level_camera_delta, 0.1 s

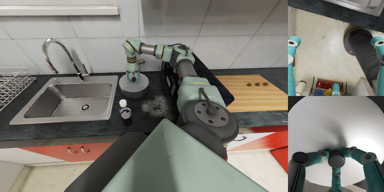R -75 455 570, 0 100 0, 5 0 -100, 19, tips 0 -18 145, 16 9 145, -14 9 145. L -496 113 109, 0 100 0, 67 0 74, 142, tips 0 82 147, 71 -41 147, -71 -41 147. Base. Head -48 48. Camera 548, 0 75 67, 100 0 0

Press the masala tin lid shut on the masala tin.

R500513500500500500485t501521488i475482481m525488484 L500500499500500500500 B500500500
